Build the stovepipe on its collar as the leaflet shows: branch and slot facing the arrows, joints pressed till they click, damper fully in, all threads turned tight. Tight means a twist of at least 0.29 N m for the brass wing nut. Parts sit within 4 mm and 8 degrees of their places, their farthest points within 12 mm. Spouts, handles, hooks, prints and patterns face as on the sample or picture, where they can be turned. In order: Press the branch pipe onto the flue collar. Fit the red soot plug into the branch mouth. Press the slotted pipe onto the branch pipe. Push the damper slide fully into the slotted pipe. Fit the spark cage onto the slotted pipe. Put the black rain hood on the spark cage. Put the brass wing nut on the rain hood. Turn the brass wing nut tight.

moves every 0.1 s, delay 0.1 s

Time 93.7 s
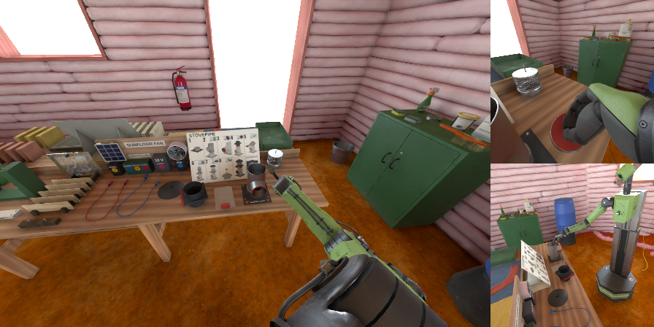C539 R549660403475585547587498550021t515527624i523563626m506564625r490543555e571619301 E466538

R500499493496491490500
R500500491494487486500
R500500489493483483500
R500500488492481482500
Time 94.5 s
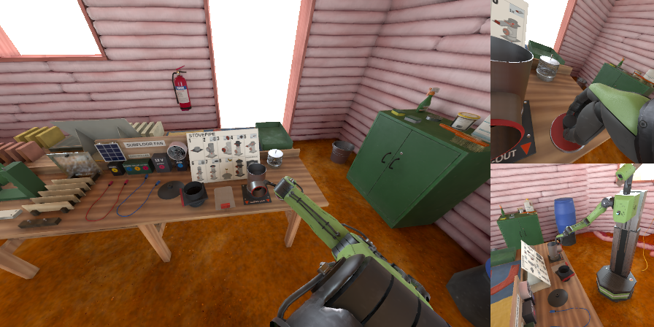C539 R550661394499597525555480581021t515527624i523563626m506564625r490543555e575619298 E466538

R497502486491480482500
R496502486491480482500
R496502485491480482500
R495501486492479482500
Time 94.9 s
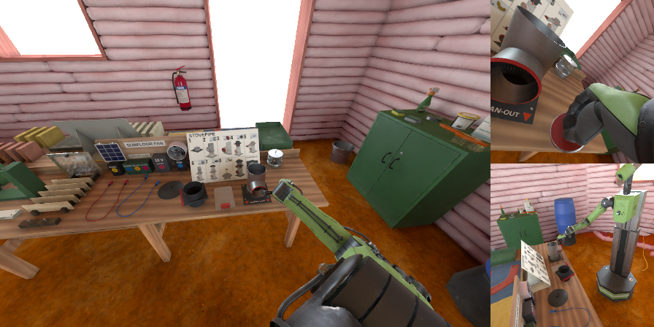C539 R550661387523596514519482596021t515527624i523563626m506564625r490543555e577620295 E466538

R494501486492479482500
R494502486492479482500
R494502487492479482500
R494501487492479482500
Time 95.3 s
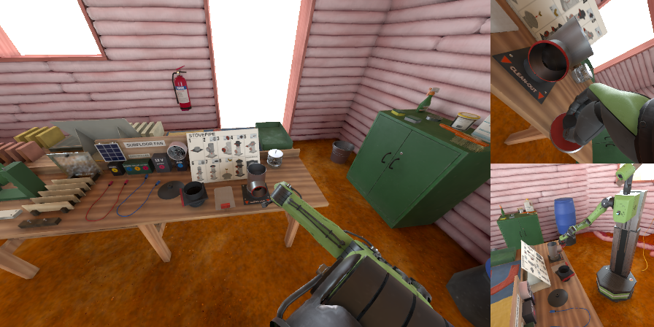C539 R548662381543589513484493599021t515527624i523564626m506564625r490543555e577621292 E466538

R493501488492479483500
R492501488493478483500
R492501489493478483500
R491500489493478483500
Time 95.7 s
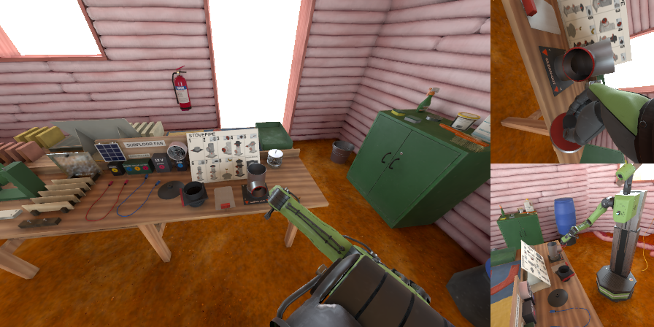C539 R546662377560577521455511589021t515527624i523564626m506564625r490543555e576623289 E466538

R490500490494478483500
R490500491494477483500
R489500491495477483500
R488499492495477484500i498486496m500491497
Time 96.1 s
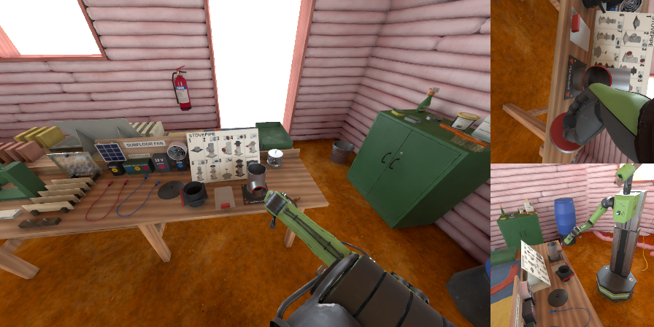C539 R543662374568565534436529571021t515527624i523564626m506564625r490543555e575625287 E466538

R487499493496477484500
R486498494496477484500
R485498494496477484500
R484498495497476484500
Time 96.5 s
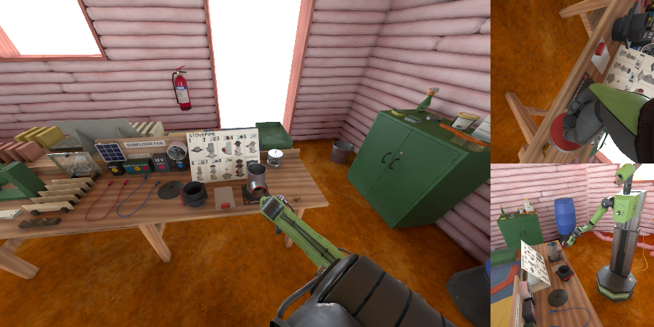C539 R537661371566550555425552541021t515527624i524564626m507564626r490543555e571629283 E466538

R483498495498476484500
R482498496498476484500
R481497497499476484500
R480497498500476485500
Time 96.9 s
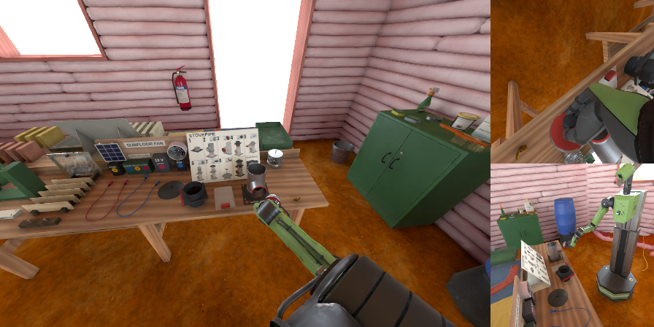C539 R529660370553538575430570513021t515527624i524564626m507564626r490543555e566633280 E466538

R481497501501479486500
R483498504501482488500
R487498508501488491500
R492499511500493495500
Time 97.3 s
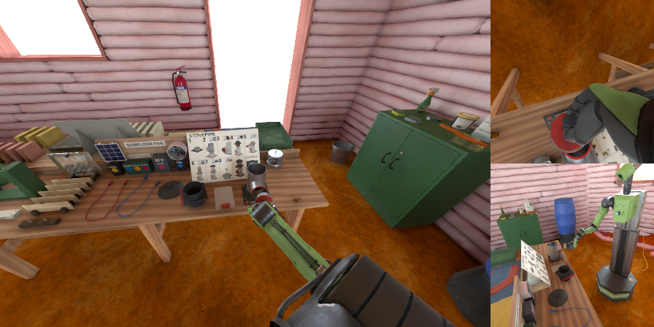C539 R522658371537530588442581497021t515527624i524564626m507564626r490543555e562635279 E466538

R496499511500497497500
R498500508
hold
hold
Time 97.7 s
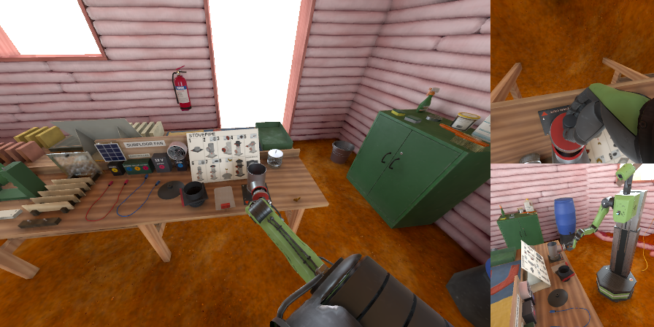C539 R519658376533528590447585493021t515527624i524564626m507564626r490543555e559635281 E466538

Rt502522493i498485495
hold
R500499501501500500500
R501499503503498500500
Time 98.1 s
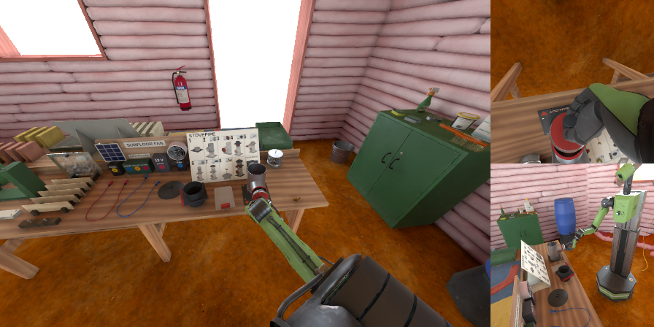C539 R519658376533528590447585493021t515527624i524563626m507564626r490543555e558635281 E466538

R502500505504496499500
R501500507504496498500
R500499509503497498500
R499499508502498499500
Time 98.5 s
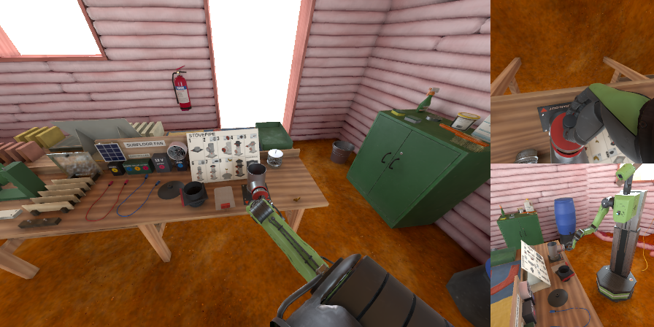C539 R519658379529523593449586495021t515527624i524563626m507564626r490543555e560635282 E466538

R499500506
hold
R500499501
hold
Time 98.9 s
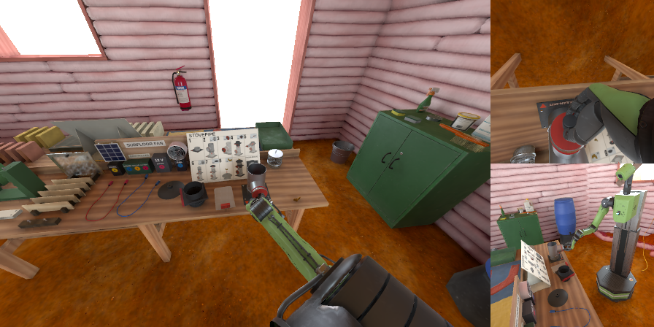C539 R519658381528522593449586495021t515527624i524563626m507564626r490543555e559634283 E466538

hold
R500500504500500499500t505531488i496480492m499486494r500500501
R499499508t505534486i496479491m499484493
R498499511500500499500t505536485i496477490m499483492
R498499513500500499500t505536485
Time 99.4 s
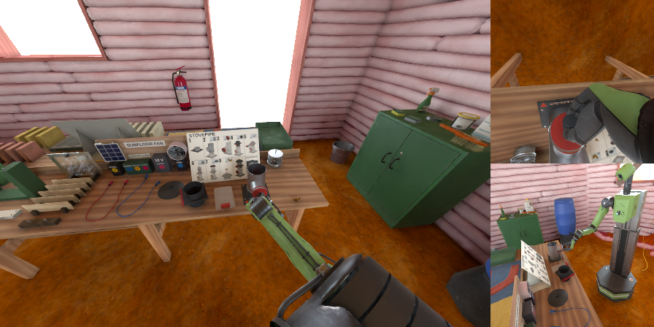C539 R519658383529522593450587495021t515528624i523563626m507563625r490543556e558634284 E466538

R498499515501500499500i497478491m499484493
R498499518t504537484i497480492m499483492r500500499
hold
R498500517
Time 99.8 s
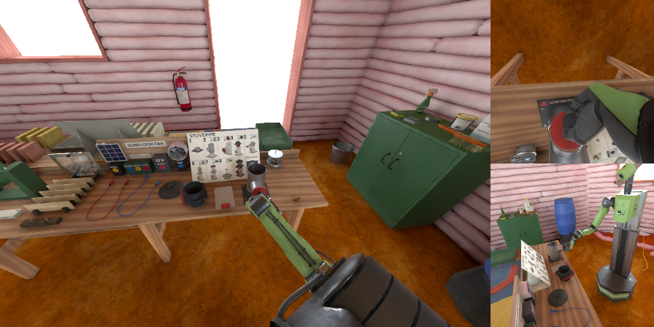C538 R519658386529522593451587495020t517529624i524564625m508564625r490543556e556634288 E466538

hold
hold
R499501511
R500500506
R500500501501499501500
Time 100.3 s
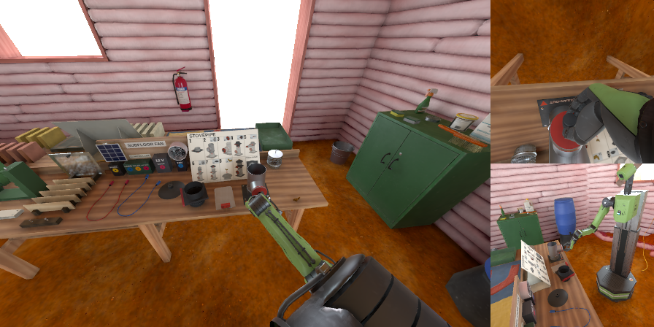C538 R519658385529522593451587495020t517528624i524564625m508564625r490543555e557634287 E466538

R501500497
R501500496501500501500
hold
hold
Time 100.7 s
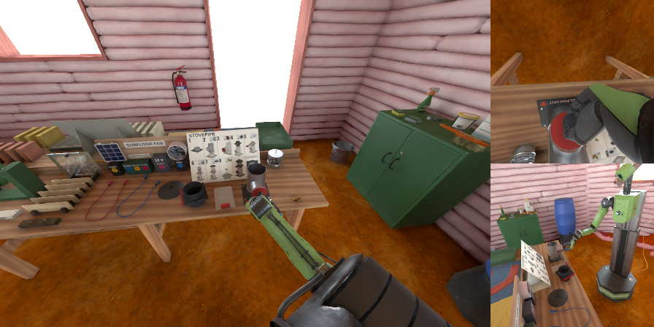C539 R519658383528522593450587495021t516528624i523564625m508564625r490543555e558634284 E466538

R500500499t503528489i498484495m498486494
R500500500t501510498i499494499m499495499
Rt500499500i500501500m500501500
Rt500498500i499502500m501502500
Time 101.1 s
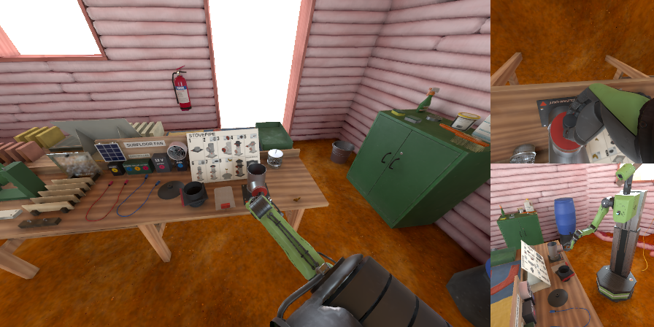C539 R519658383528521593450587495022t515527624i524564626m507565626r490543555e558634284 E466538

Rt500497499i500503499m501503499
Rt500497500i500504500m501504500
Rt500490500i500511500m500512500r500498505
R500499500t500492500i500509500m499509500r500499505
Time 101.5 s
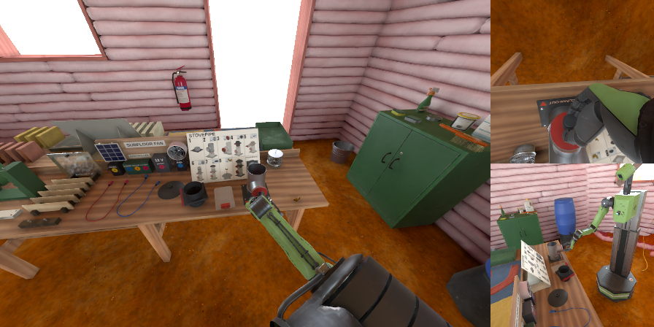C539 R519658383528521593450587495030t515523624i524569625m508569625r490543555e558634284 E466538

R500498497t500495500r500499505
R501495493r500499506
R502492486m499500500
R502488482t500501500r500499504
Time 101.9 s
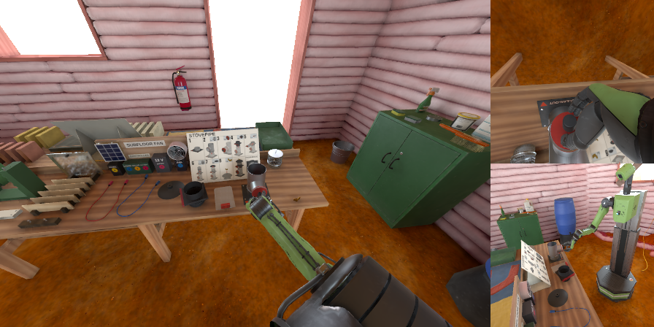C539 R519657381528521593450587495045t515517624i524576625m507577625r490541563e560634283 E466538

R503487479
R503487480500500500500
R502491484
R501494490
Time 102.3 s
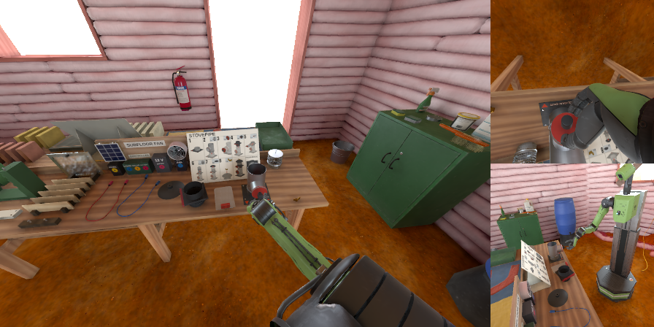C539 R520652373528522594450586495044t515517624i524576625m506577625r490540566e565634279 E466538

R501497496
hold
R500500500
hold
hold
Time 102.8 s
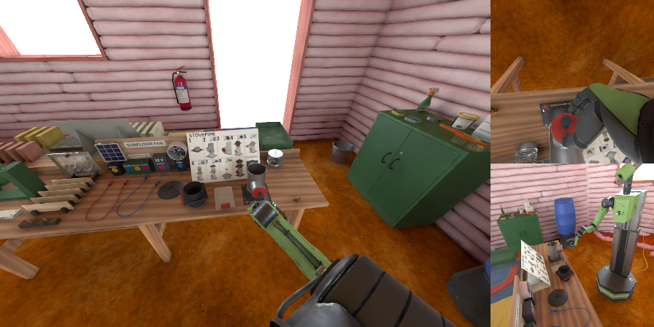C539 R521650371528522593450586495044t515517624i524576625m506577625r490540566e565633279 E466538

B500500505
B501500515
B501500528
R498500500500500500500 B502500539
B502500548
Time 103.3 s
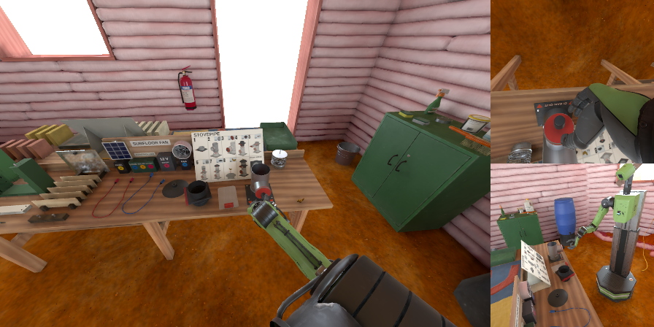C539 R521651371528522594450586495044t515517624i524576625m506577625r490540566e564634280 E466538

B503500556
B503500564
R499500501 B503500571
B503500576
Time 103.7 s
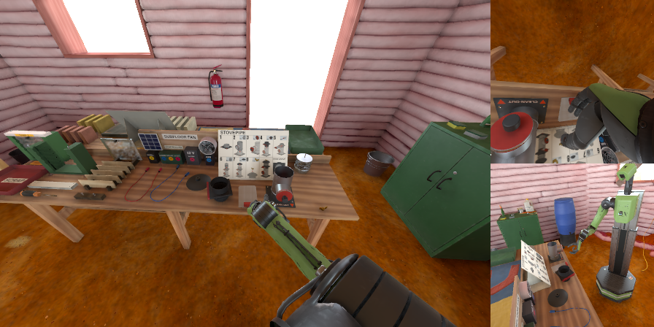C539 R520651371528522594450586495044t515517624i524576625m506577625r490540566e563634280 E466538

B504500579
R499499499 B504500581
B504500582
B503500580
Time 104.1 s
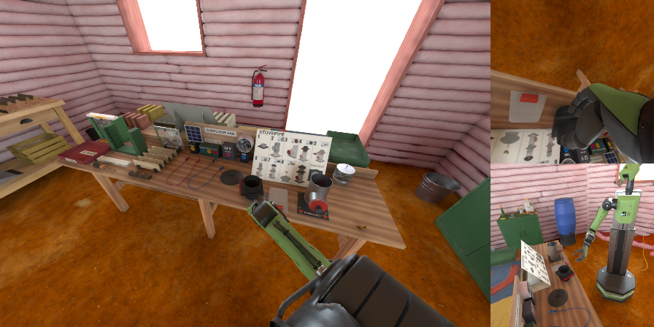C539 R520650371528522594450586495044t515517624i524576625m506577625r490540566e563634280 E466538

B503500577
B503500572
B504500566
B503500559
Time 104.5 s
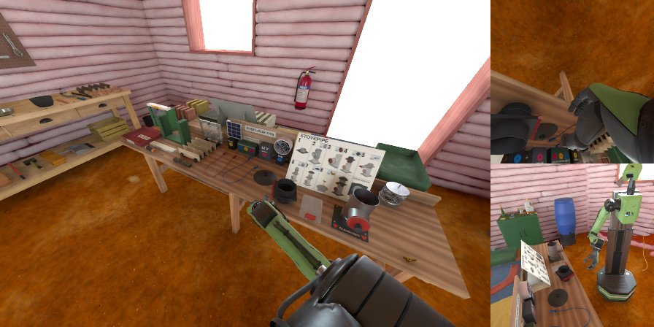C539 R520650371528522593450586495044t515517624i524576625m506577625r490540566e563634280 E466538

B502500550
R501500499 B502500540
B502500529
B501500518
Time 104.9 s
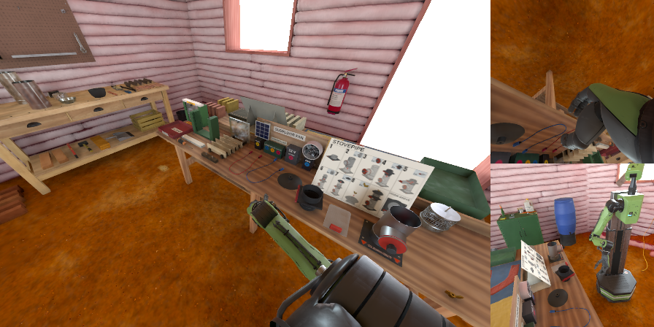C539 R520650371528522593450586495044t515517624i524576625m506577625r490540566e565634279 E466538

B500500508
R501500500
hold
hold
